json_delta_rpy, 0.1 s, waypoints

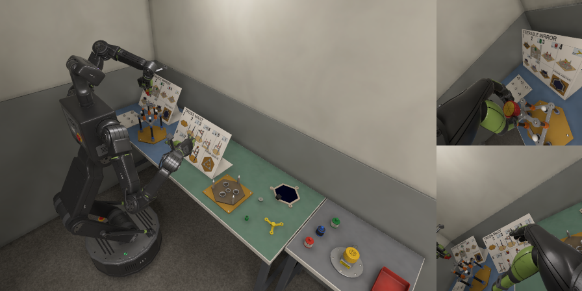R 277 -381 376, 23 92 -31, 97 -25 0, 96, tips 15 -12 123, 21 106 124, 4 106 125, -13 107 122, -28 104 102. L 452 183 352, -1 1 -100, -10 -99 -1, 29, tips 14 -25 124, 23 -69 125, 7 -70 125, -10 -43 56, -22 -42 50. Base. Camera -284 -1211 1141, 55 55 -63, 73 -68 4

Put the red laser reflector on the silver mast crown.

{"right": {"position": {"x": -0.1, "y": -0.8, "z": -0.3}, "thumb": {"thumb_x": 0.0, "thumb_y": 0.1, "thumb_z": 0.0}, "index": {"index_x": 0.0, "index_y": -0.1, "index_z": 0.0}, "ring": {"ring_x": 0.0, "ring_y": -0.1, "ring_z": 0.0}}, "left": {"position": {"x": -5.2, "y": 3.6, "z": -1.8}, "rotation": {"roll": -0.6, "pitch": 0.0, "yaw": 8.5}, "grip": 0.16, "thumb": {"thumb_x": 1.2, "thumb_y": -13.1, "thumb_z": -3.1}, "index": {"index_x": -0.4, "index_y": 4.5, "index_z": -0.6}, "middle": {"middle_x": -0.8, "middle_y": 6.3, "middle_z": -2.0}, "ring": {"ring_x": -0.3, "ring_y": 0.6, "ring_z": -0.2}, "little": {"little_x": 0.6, "little_y": 0.5, "little_z": 0.3}}, "base": {"forward": 0.0, "left": -0.2, "turn_left": 0.0}}
